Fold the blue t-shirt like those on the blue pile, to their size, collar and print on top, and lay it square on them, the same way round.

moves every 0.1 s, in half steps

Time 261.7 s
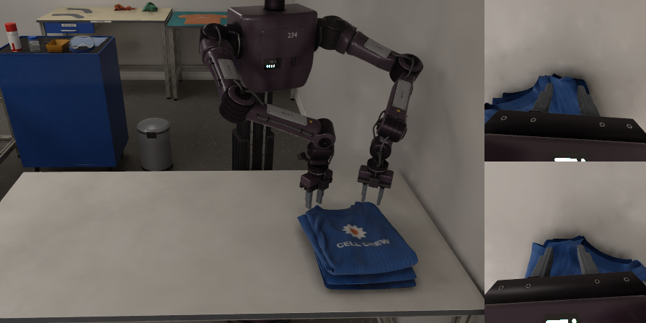C530 R565718557501600500580500560042e497621549 L617719562500600500592499461042e646616622

R495450502500500500521 L499450502500500500521
R493444501e496468486 L503444504
R490440501500500500530e501448482 L506440506500500500518e512470504
R489436503e501434482 L506436506e511464501
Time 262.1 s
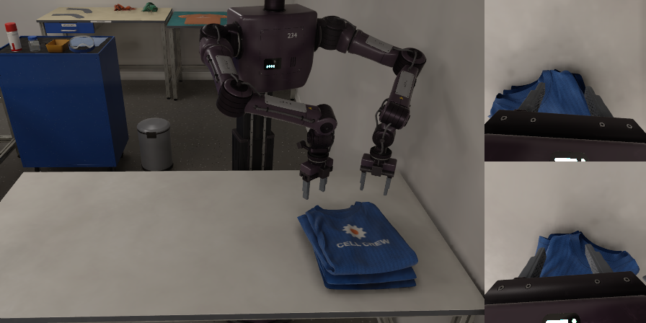C530 R564706557501600500580499560076e495613546 L618707563500600499592499461076e649611624

R486436504500500500511e497438485 L505434507501500498511e509460500
R485436503e497438489 L505434507e511454501
R486436501502500501508e496434491 L506434506500500500508e507450499
R487436500e497438494 L504436505e507448504
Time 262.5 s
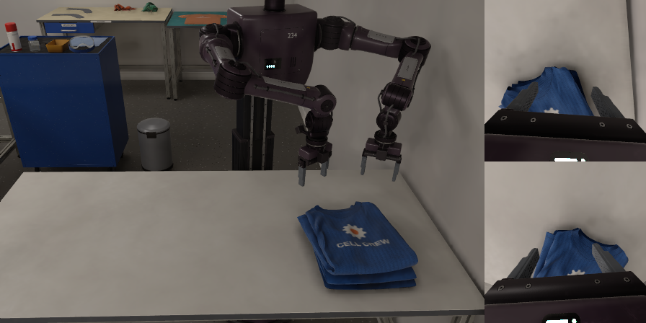C530 R562692557501600500580499560095e494599543 L620692564501600499592499461095e652600626

R487438502499500502507e496436498 L506440506502500501506e503448499
R487444502e497438501 L503444506e503454499
R487448502500500500505e495444502 L503446506500500500506e498456504
R489454503e492458502 L503454506e497462501
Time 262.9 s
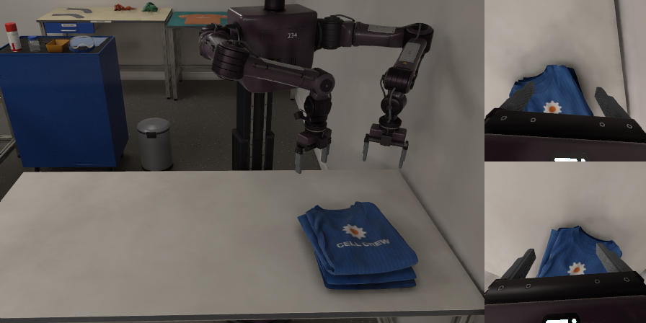C530 R560679557500600500580500560107e492585542 L621680565500600500592500461107e653590628

R490460501500500500503e494464503 L503460504e497468501
R491470500e494472503 L501468503e496474498
R493476501 L499474502e496482495
R495486502 Le497492494
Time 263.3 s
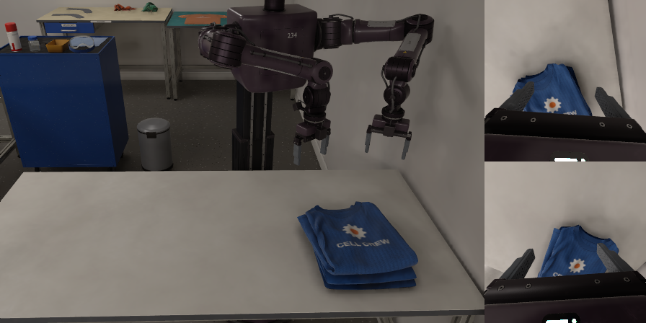C530 R558672557500600500580500560110e490579543 L622672565500600499592500461107e653583629

hold
L499498502
hold
R498500499500500500497 L496498500
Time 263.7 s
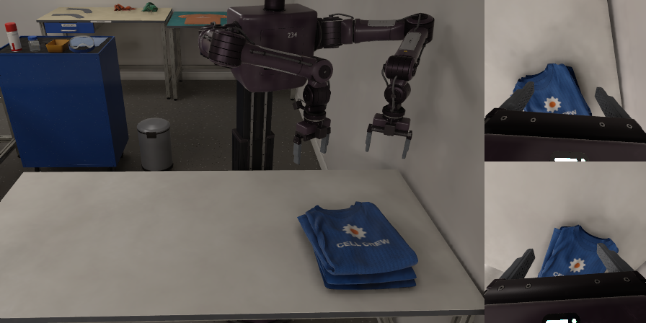C530 R558672557500600500580500560110e490578543 L622672565500600500592500461107e653583629

R501500489498502499500 L497500489498498499500e495490488
R501500478495506497491 L500500475494494499494e490484481
R504502463490508497500 L500500462489492499500e492492482
R505504453488510496484 L501502453487490500486e493504480
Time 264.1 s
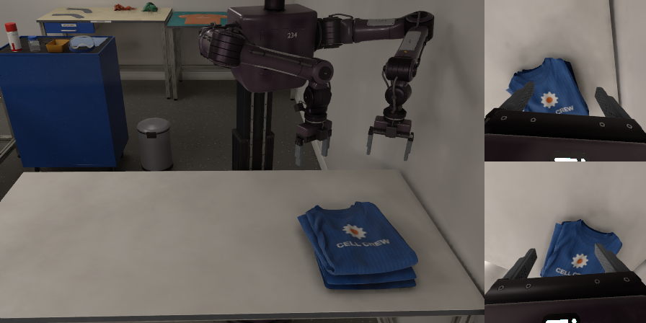C530 R559672552501600496582501557101e490578543 L622672560501600495594498465107e652581627

R509504446484512496500 L503504445486488501500e492506477
R511504438482512495491 L501504435484488500478
R513506430482514495500 L501506428480486498500
R514506423481516494490 L501504423478484499490
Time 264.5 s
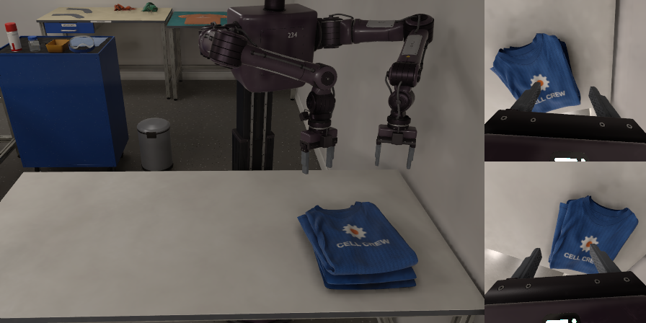C530 R562674538503599484587505548084e491579543 L623674545501599483597494475085e650583622

R516506420479516493500 L500504420478484499500
R519506419479516493492e527506505 L497506417478484499491
R521506418479516493500e528506506 L497506417477482501500e480514462
R522504417479514493492e525522504 L496506418478482504493e480514462
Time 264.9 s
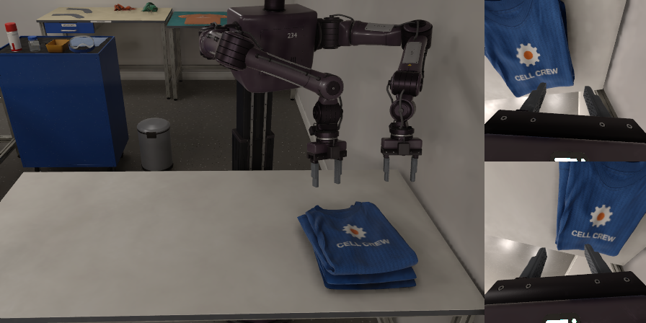C530 R567675519505595468593508536066e496580544 L624676526504594467599492489066e646586615

R523506419479512493500 L495504420478484504500
R521506423480510491494e520534502 L492506423478484504494
R522506430481508492500e517542502 L491504429479484505500
R519506435483508493496e518542505 L490504438481486506495
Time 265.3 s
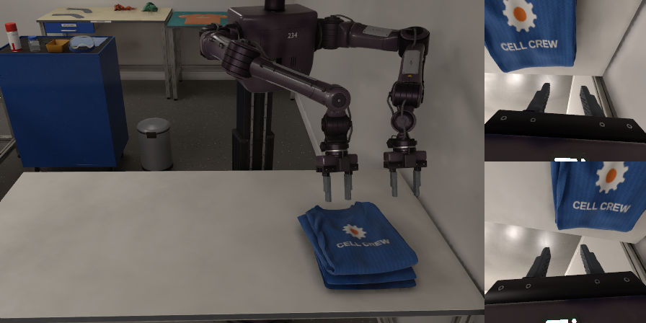C530 R572677501506589454596507527052e500587544 L623678509506588454600495503053e642590608

R517504443483508493500e527530505 L491502445482488504500
R517502452485506494497 L493502453485490503500
R513502464489504494500 L494502465489492503500
R508500473493502496500e510528503 L494500474492494502500
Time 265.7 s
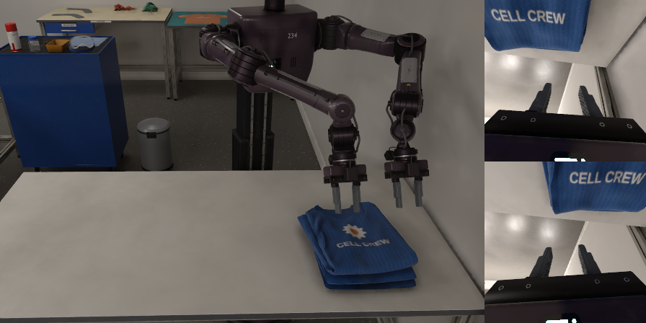C530 R576678490507583445597506521045e504592546 L622679498507583445599499511048e639594604

R503500486496502498500 L493498487495496502500
L496498498498498499497
L496496503498500499500
hold
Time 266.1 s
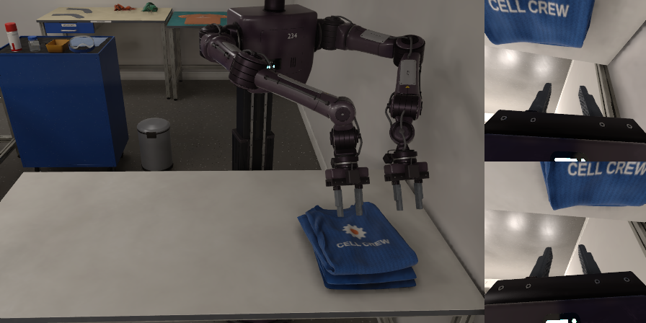C530 R577679488507582444598506520045e505594546 L621679496508582443599500513048e638595603

hold
hold
hold
hold
hold
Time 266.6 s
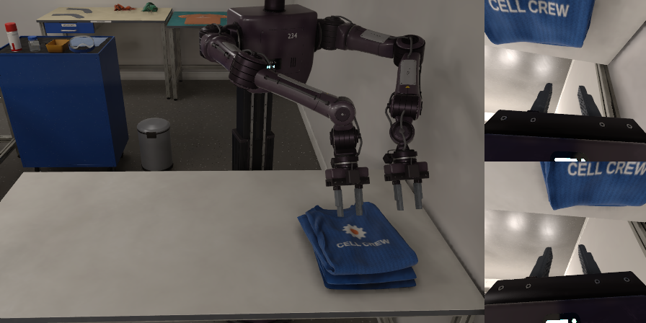C530 R577679488507582443598506521045e505594546 L621679496508582443599500513045e638595603

hold
hold
R495498504
hold
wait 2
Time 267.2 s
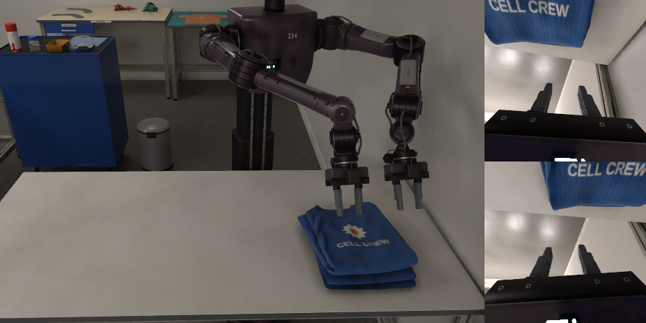C530 R577679488507582443598506521045e504594546 L621679496508582443599500513045e638595603

R496502503 L497502501
R496512503e505518503 L497512501e493514492
R496526503e505534503 L496526503e493528492
R497540501e505546503 L496540503e495544493
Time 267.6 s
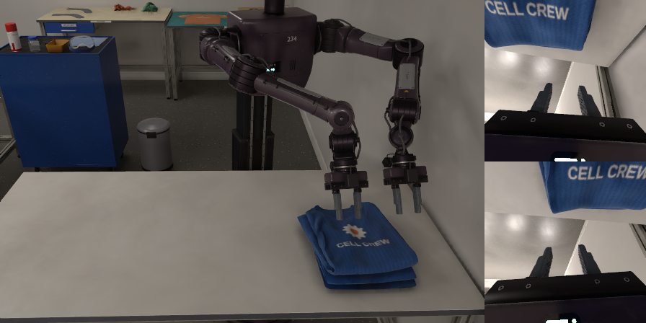C530 R577683488507582444598506520045e504597546 L621683496508582443599500513045e638598603

R497548501e507550504 L497548501e493550492
R498546504e505550503 L499546502e493548492
R496540503e505546503 L498540504e494544494
R495528502e505536503 L498528504e494536494
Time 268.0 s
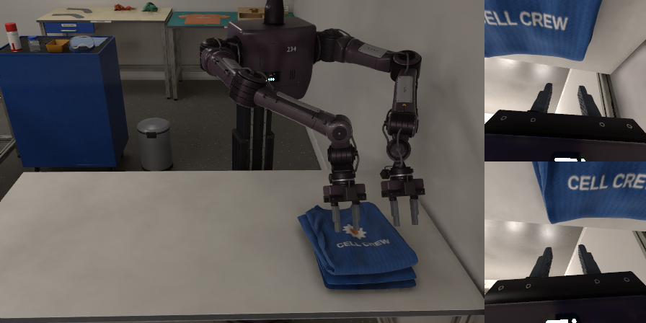C530 R577693488507582444598506521045e504608546 L621694496508582443599500513045e638608603

R496526503e505532503 L496526503e495534493
R496532503e505536503 L496530503e495538493
R496532503e505538503 L496532503e493538492
R497532501e505540503 L497534501e493538492
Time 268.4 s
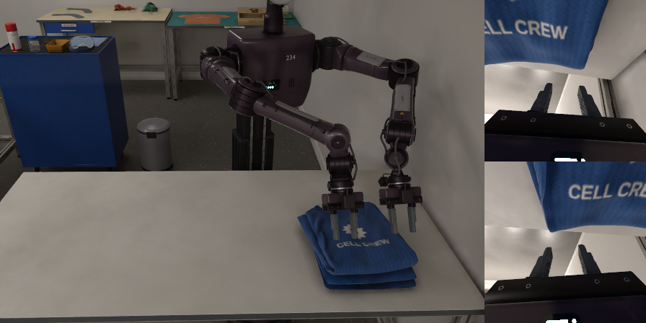C530 R577701488507582443598506521045e504615546 L621701496508582443599500513045e638615603

R497534501e505542503 L497536501e493540492
R496536503e505542503 L498534504e495540493
R498530504e504540502 L498528504e497540494
R498518504e504530502 L498518504e497530494
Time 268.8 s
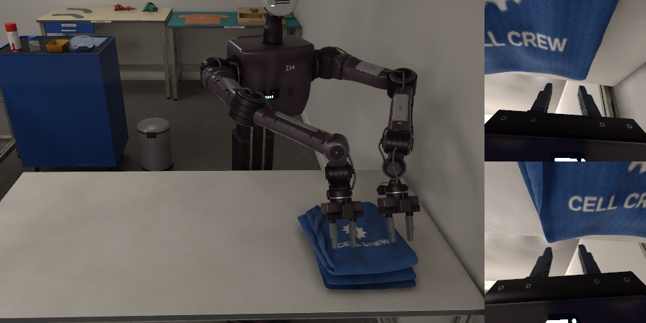C530 R577708488507582444598506521045e504623546 L621708496508582443599500513045e638623603

Le494516494
L497498501
hold
hold
hold
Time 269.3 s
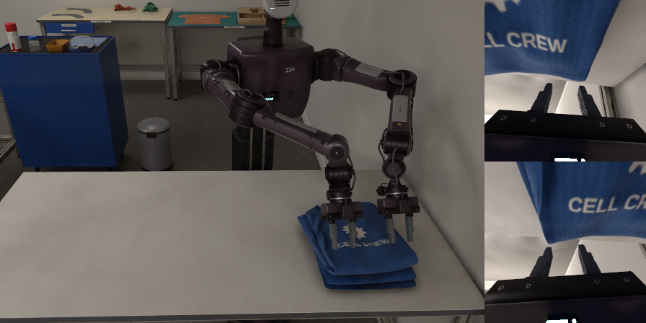C530 R577708488507582443598506520045e504624546 L621709496508582443599500513045e638625603

R498502499 L497502501
R499502497 L498504499
R500504496499502497500 L497504496
R500504491 L498506495
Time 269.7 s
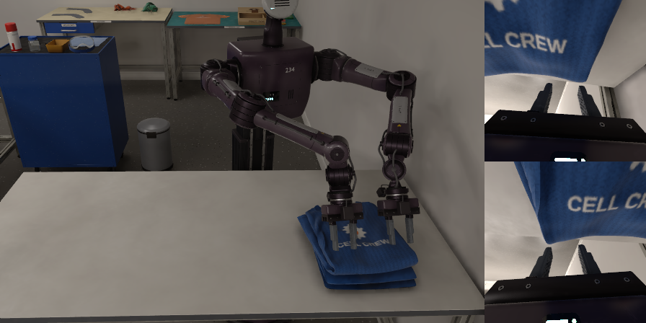C530 R578709487507582443598505520045e505625546 L621710495508582443599500513045e637625602

R500506491499504497500 L499508493
R500508491499504497500 L499510493
R501510489499504497500 L501512494
R501512489500504496500 L498514495500502500500
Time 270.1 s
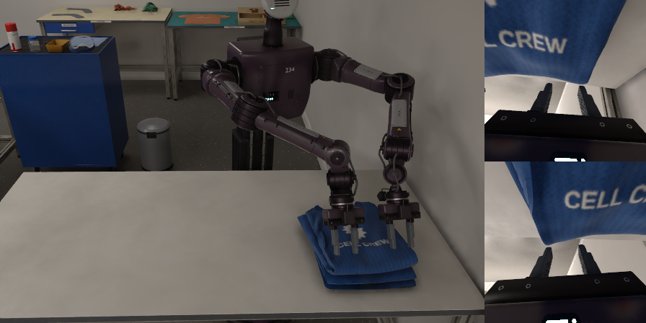C530 R578711484507582443598503517045e507627547 L622712493508582443599500513045e635627601

R502514492500504496500 L499516493
R499514493499504497500 L501516494
R499516493501504498500 L501516494
R498518495502504496500 L498516495
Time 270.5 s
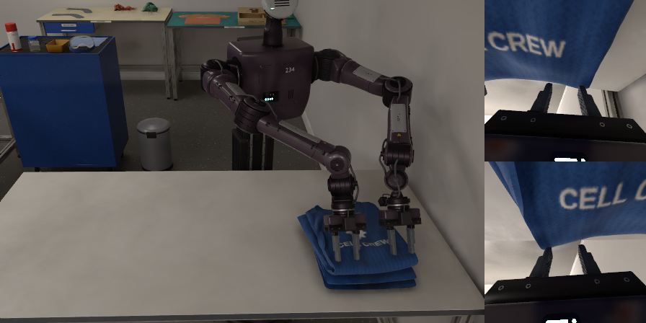C530 R579715482507582443599501514045e509630548 L622716491507582443599500512045e633630599

R497518496 L500516496
R496518495 L502516496
R495520497 L499514497
R494518499 L498512499
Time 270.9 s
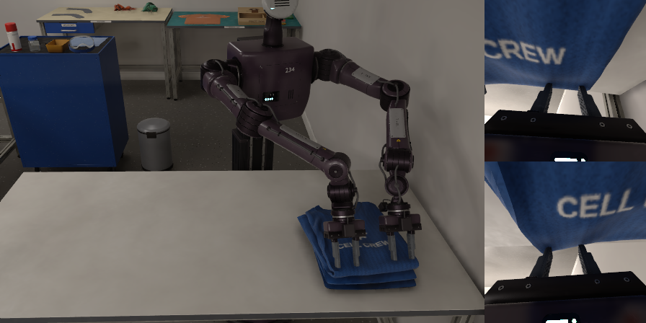C530 R579720481507582443599500513045e510634549 L623720490507582443599500512045e631632598

R494516499 L497512501
R495514502 L499512502
R496510503 L498508504
R496508503 L498506504
